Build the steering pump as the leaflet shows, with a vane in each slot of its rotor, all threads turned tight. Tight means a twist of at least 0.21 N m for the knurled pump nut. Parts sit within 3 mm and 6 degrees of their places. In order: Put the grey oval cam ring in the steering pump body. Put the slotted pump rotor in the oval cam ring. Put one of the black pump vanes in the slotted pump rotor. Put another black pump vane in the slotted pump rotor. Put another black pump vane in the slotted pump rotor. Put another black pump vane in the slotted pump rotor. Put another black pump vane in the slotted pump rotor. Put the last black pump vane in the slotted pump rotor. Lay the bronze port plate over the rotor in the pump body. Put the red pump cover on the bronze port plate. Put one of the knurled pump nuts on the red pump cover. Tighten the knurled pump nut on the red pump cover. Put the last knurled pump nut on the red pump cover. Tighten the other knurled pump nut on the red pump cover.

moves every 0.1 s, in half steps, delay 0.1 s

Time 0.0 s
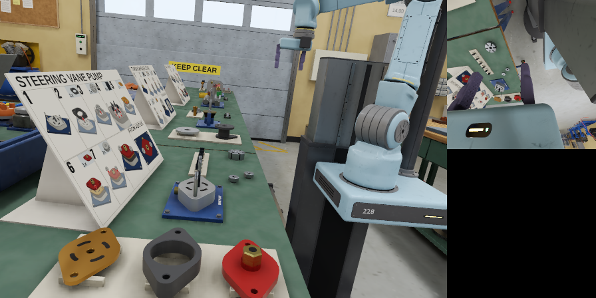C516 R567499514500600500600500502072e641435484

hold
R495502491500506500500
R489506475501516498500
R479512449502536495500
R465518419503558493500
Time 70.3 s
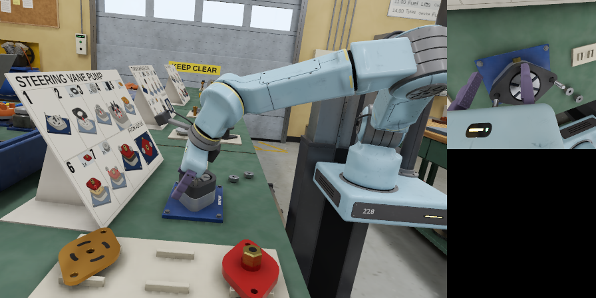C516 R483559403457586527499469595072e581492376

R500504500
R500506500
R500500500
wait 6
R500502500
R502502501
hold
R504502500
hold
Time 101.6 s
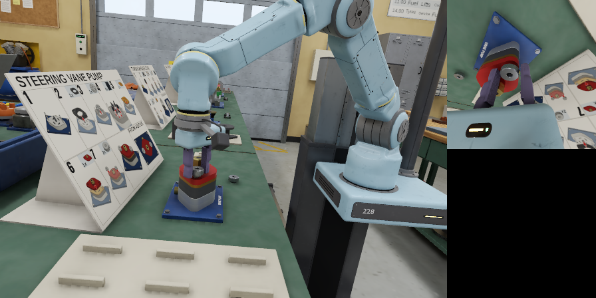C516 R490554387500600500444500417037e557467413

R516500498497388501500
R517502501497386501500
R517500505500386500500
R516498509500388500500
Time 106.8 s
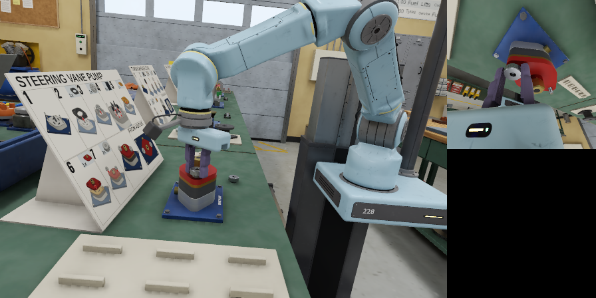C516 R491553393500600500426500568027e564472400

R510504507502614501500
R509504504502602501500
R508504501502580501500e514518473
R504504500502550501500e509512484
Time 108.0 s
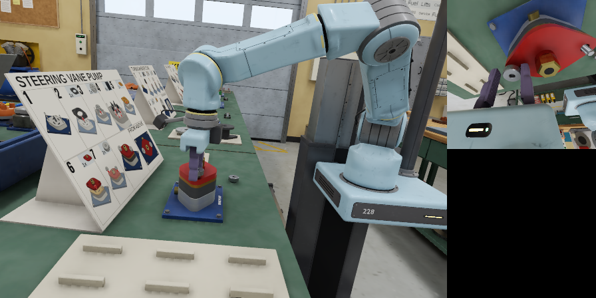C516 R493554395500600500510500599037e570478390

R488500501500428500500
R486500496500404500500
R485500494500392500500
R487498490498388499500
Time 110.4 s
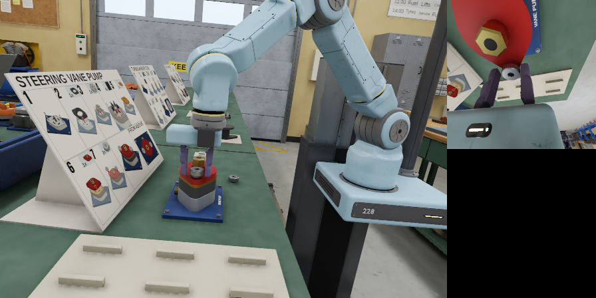C516 R497554391500600500598500521037e551461435

R493500516499392502500
R489500515499394502500
R487500510498394499500
R485500509498396499500
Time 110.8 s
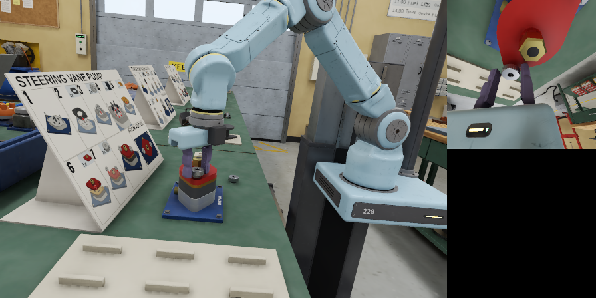C516 R495554394500600500560500580037e548463441

R486500507499404502500
R488498503499418502500
R489500500498438499500
R496502500498470499500
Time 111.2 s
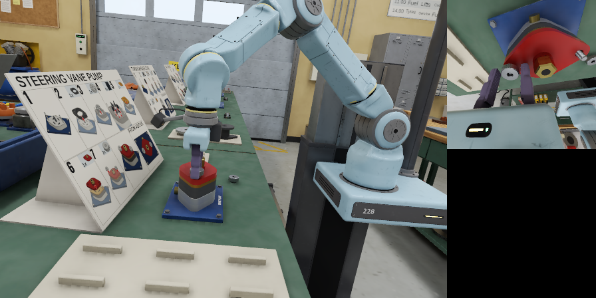C516 R492554395500600500492500600037e543466447

R500500500500492500500
hold
hold
R500500496500500500463
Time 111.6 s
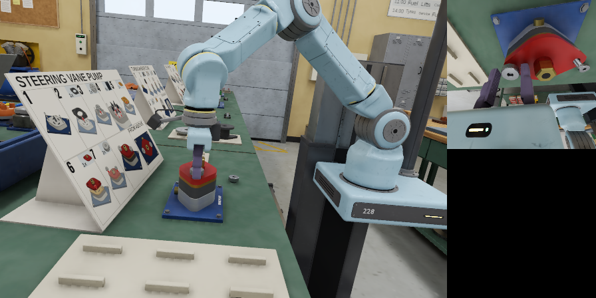C516 R492554395500600500488500599037e543467447

R501500492500504500500
R502502495500526500500
R507502499500554500500e507494494
R510502498501578498500
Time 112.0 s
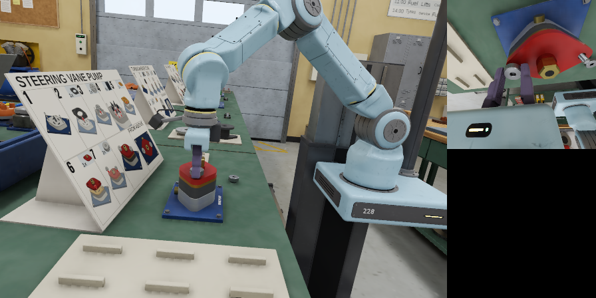C516 R493554394500600500508500600027e544466446

R511502496503596499500
R510502493503604499500
R508502491503606499500
R507502490503608499500
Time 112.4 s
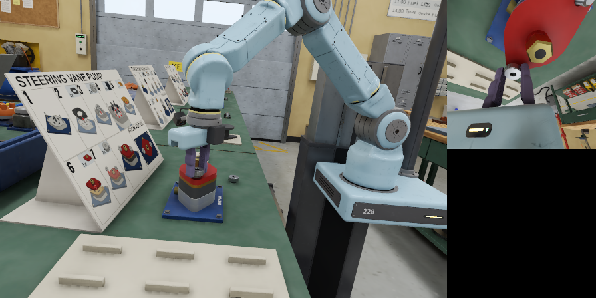C516 R495554393500600500575500566027e548463440

R504502486503608499500
R502502486503608499500
R498502484502610501500
R496504485500612500500e510502467
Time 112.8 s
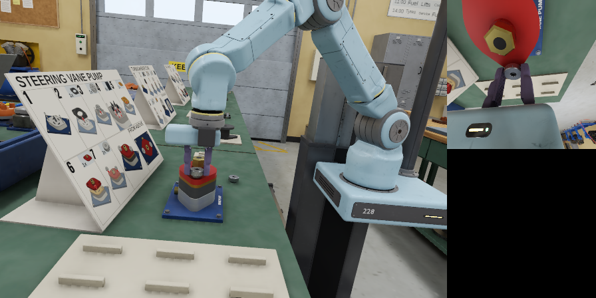C516 R496554391500600500599500489027e552462432

R493504486500614500500e509506469
R490504487501614498500
R487504490501612498500
R486504492503612499500
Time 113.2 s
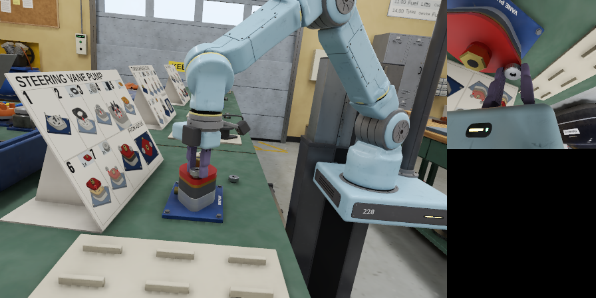C516 R495554388500600500565500424027e554462427

R483504495502614501500
R484504497502614501500
R482504501500614500500
R483504504500614500500
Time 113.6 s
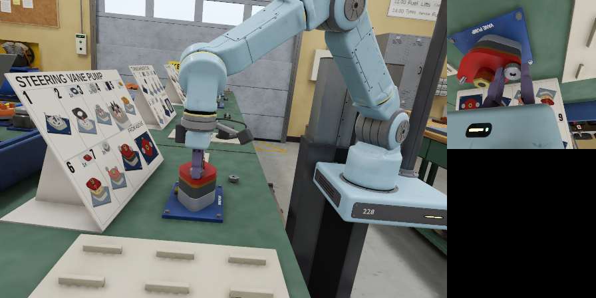C516 R492554387500600500474500403027e557465416

R484504506502614501500
R487504510502614501500
R489504510500614500500e507512475
R493504512500612500500
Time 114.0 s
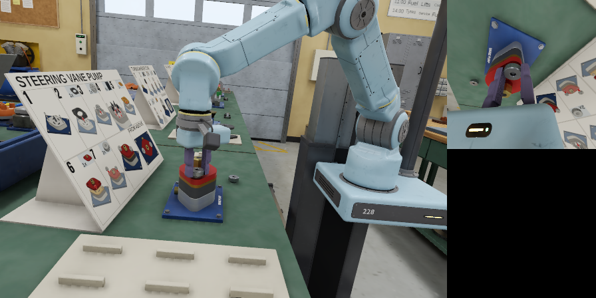C516 R490554389500600500410500457027e560468410

R494504513502612501500
R498504514503614499500
R501504513500614500500
R503504512502612501500
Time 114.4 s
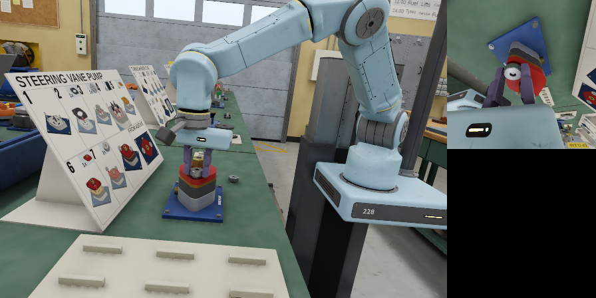C516 R490554392500600500409500540027e563471403

R506504511502614501500
R509504508502614501500
R510504507502614501500
R509504504502600501500
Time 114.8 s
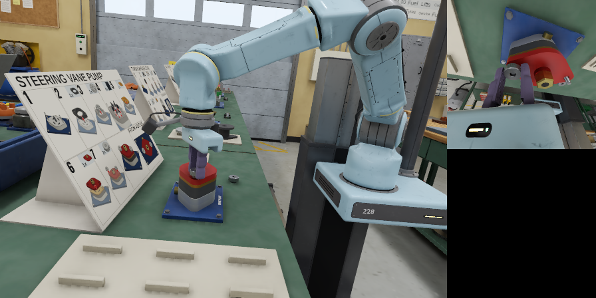C516 R492554394500600500461500592027e566474397

R508504501502580501500
R504504500500550500500
R500504500500520500500
hold
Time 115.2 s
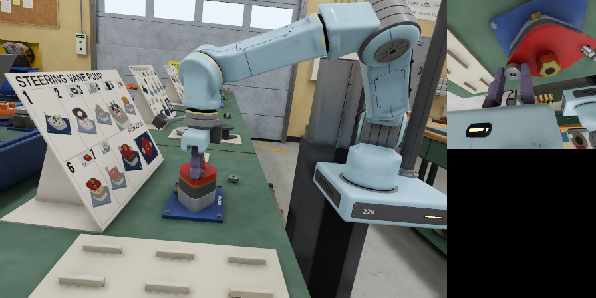C516 R493554394500600500511500599027e570478390

hold
R498504504500500500510
R498504505500496500500
R495504507500474500500
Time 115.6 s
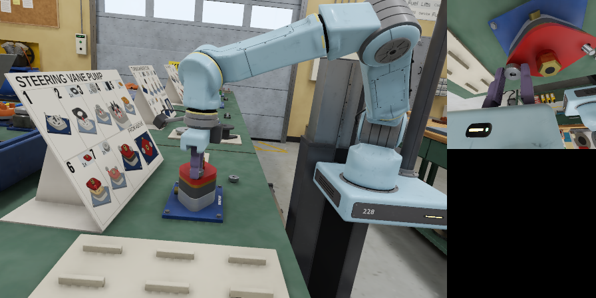C516 R493554394500600500511500599029e570479390

R492502503500446500500e484480526
R489500500500418500500
R485500495500396500500
R484500491500388500500
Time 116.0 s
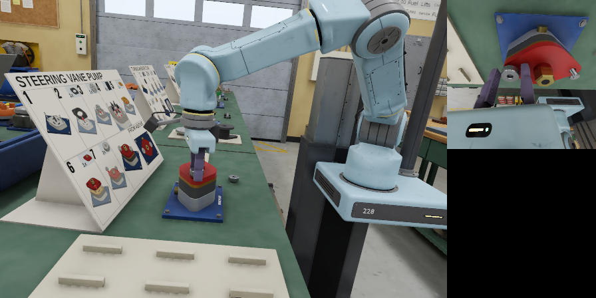C516 R491554395500600500463500593037e567475395

R487498490500388500500
R490498487498386499500
R494500484498388499500
R497500481500386500500
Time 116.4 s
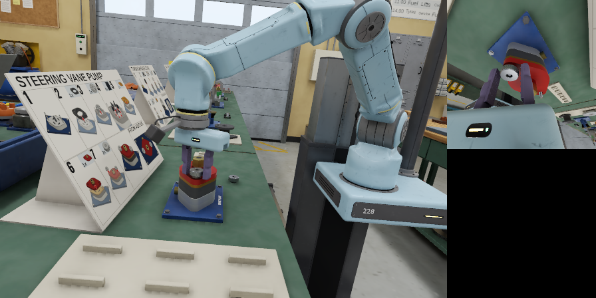C516 R488554392500600500403500522037e561471405

R501500483500388500500
R505500485498388499500
R506500485498388499500
R511498485498388499500
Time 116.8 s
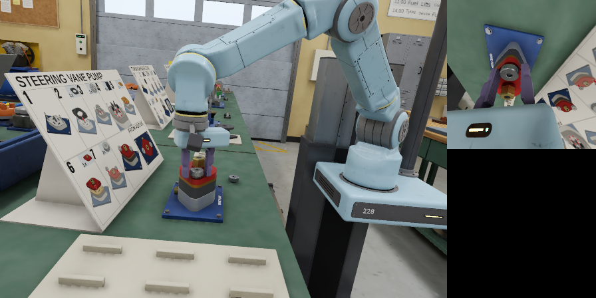C516 R489554389500600500414500449037e559469409

R514500489500388500500
R515500491499386502500
R516500494497388501500
R517500501500388500500
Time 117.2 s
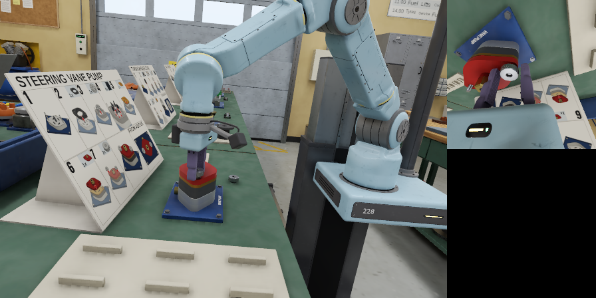C516 R492554386500600500493500400037e556465417

R518500504500388500500e489486539
R517498505498388499500
R513498510497388501500
R512500512499388502500
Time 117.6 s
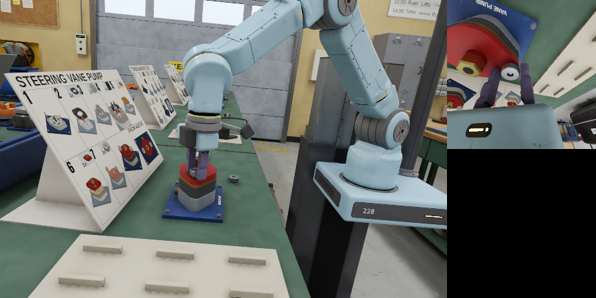C516 R496554388500600500571500430037e554462426

R509500515499388502500
R505500518500388500500
R503500519498388499500
R499498517498390499500
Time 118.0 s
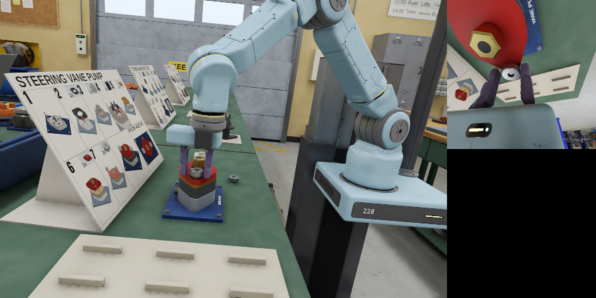C516 R497554391500600500600500508037e551461434

R495500517497392501500
R492500514497392501500
R488500512499394502500
R485500509499394502500
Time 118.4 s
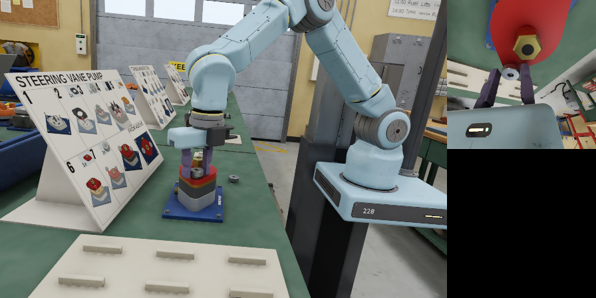C516 R496554394500600500569500572037e548462440

R486500507498396499500
R487500505498408499500e478520530
R488500501499426502500e481518522
R491500500499452502500e488510512
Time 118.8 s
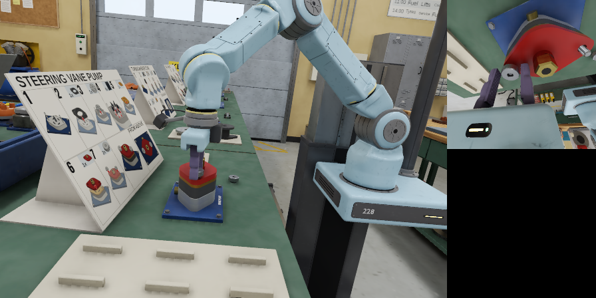C516 R493554395500600500504500600037e544466446

hold
R500502500501496498500
hold
hold
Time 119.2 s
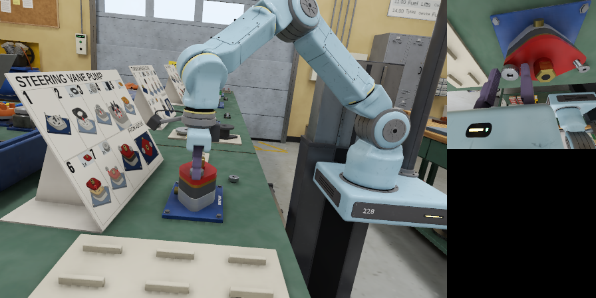C516 R492554395500600500488500599037e542467448

R500498500500502500463
R502498496
R501500492500504500500
R504502495500526500500
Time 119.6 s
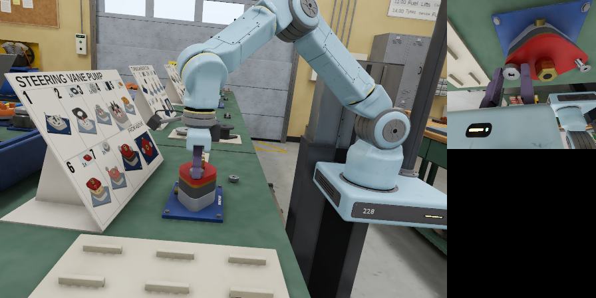C516 R492554394500600500489500599028e542467448

R507502499500552500500
R510502498500578500500
R511502496503596499500
R510502493503604499500
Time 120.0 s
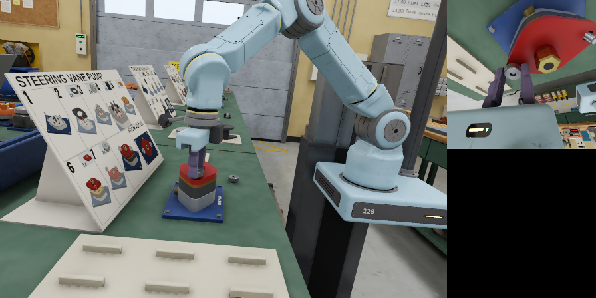C516 R494554394500600500544500590027e545465443

R508502491503606499500
R507502490503606499500
R506502487503606499500
R502502486501608498500
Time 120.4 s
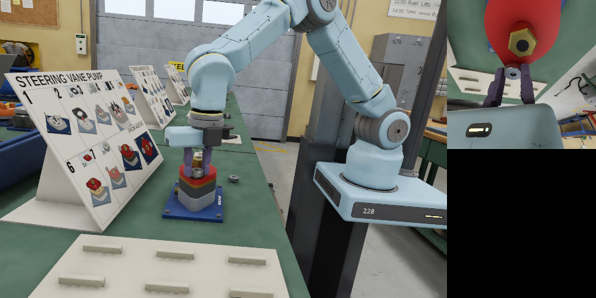C516 R496554392500600500592500540027e549463438

R498504484500608500500e512500468
R496504485503610499500e510504467
R493504486503612499500
R490504487501610498500
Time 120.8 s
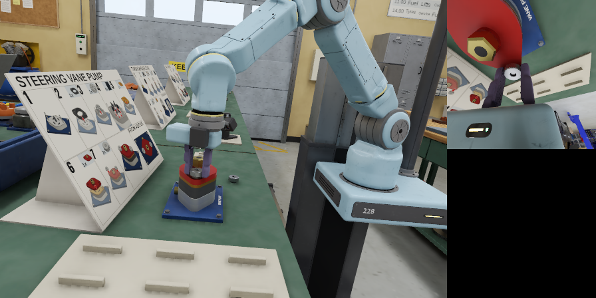C516 R496554389500600500586500450027e553462429

R488504488500612500500
R486504492502612501500
R485504495500610500500
R484504497500610500500
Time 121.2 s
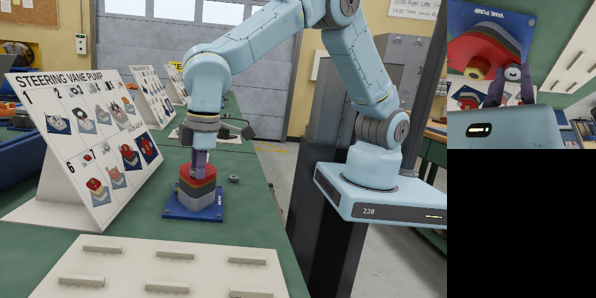C516 R494554388500600500530500404027e555463422

R482504501501612498500
R483504504501610498500
R484504506502610501500
R487504510502610501500e508512473
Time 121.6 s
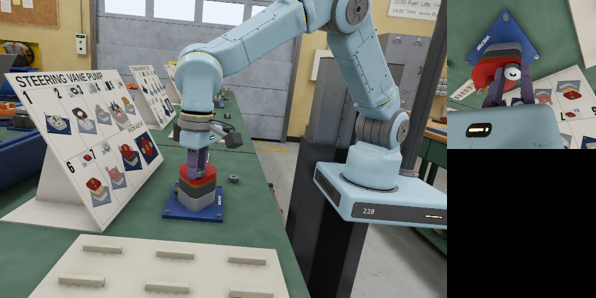C516 R491554388500600500439500421027e558466413

R489504510502610501500e507512475
R493504512502612501500
R499504513502610501500
R506504511500612500500
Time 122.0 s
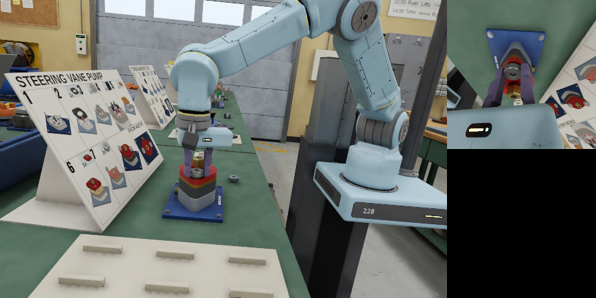C516 R490554390500600500402500482027e560468409

R511504509500612500500
R514504502501610498500
R517504496501610498500
R517504490501602498500
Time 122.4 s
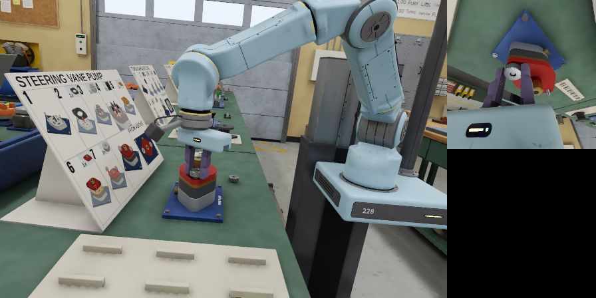C516 R490554393499600500422499563027e564471401

R515504485501590498500
R512504481498578499500
R511504481496564498500
R509504480496552498500
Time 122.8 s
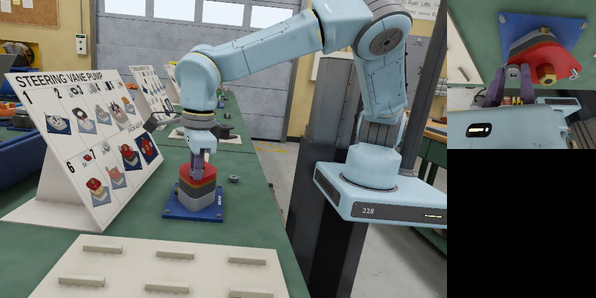C516 R492554394499600501481499598027e568477393

R508506477498544499500
R506506476498534499500
R506506476496528498500
R507506475496516500500
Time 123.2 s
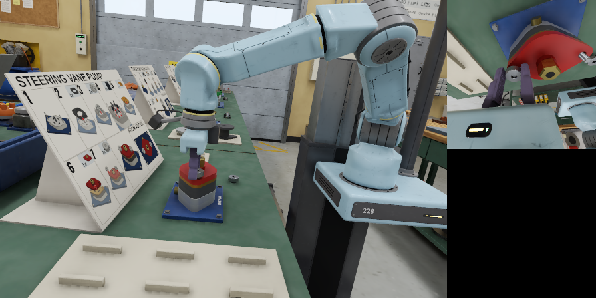C516 R492554394500600502509498600027e569479390

R507506475496506500500
hold
hold
R505506474496510498500
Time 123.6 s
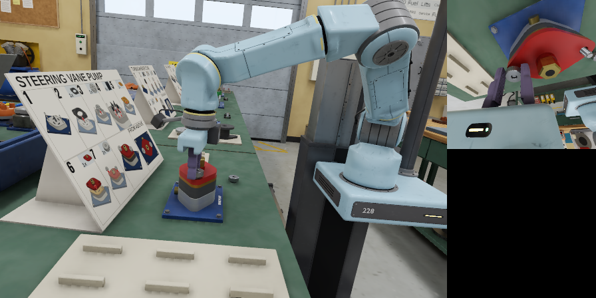C516 R492554394499600502512498599027e570480389

R507506475496522498500
R505506474496528498500e508526477
R505506474496528498500e508536471
R505506474496516500500e507524479
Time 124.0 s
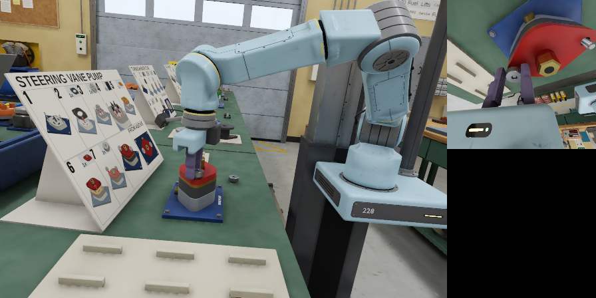C516 R492554394500600502530498595027e570484386

Re507510490
R504506471
R504506471496500498500
hold
hold
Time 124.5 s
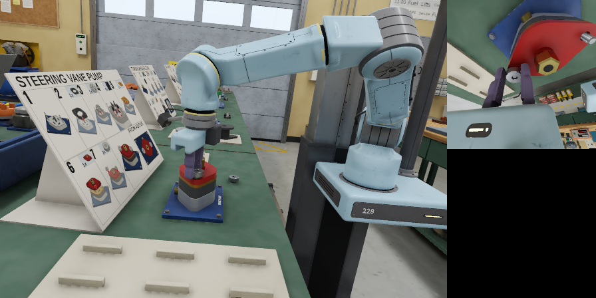C516 R492554395499600502533498594027e571485385

R504506471495506498500
R504506471496512500500e505518485
R503506473496516500500e507526479
R501506472496514500500e505524483
R499506471496508498500e502516490
